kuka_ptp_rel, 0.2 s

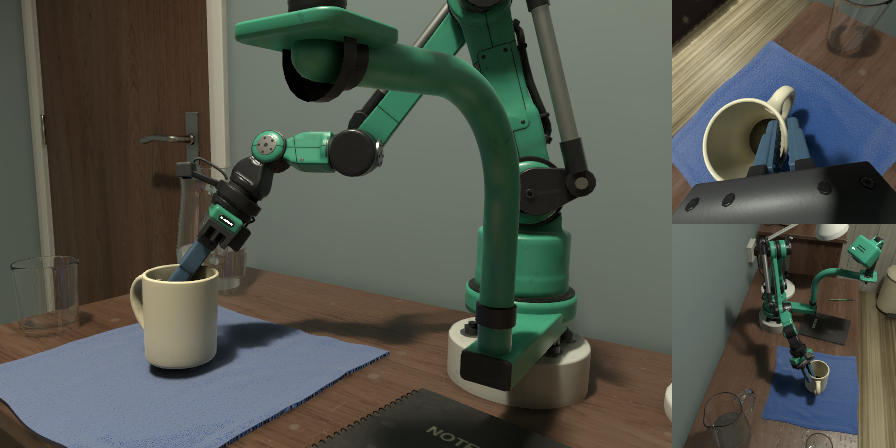R joints -22 16 141 21 58 144, 327 189 98, 37 48 -79, 78 -62 -1, 8. Camera -166 543 248, 60 -79 -15, -80 -60 1

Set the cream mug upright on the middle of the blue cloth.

PTP_REL {A1 -0.22, A2 1.54, A3 0.96, A4 -0.99, A5 0.92, A6 0.66}
GRIP(0.0)
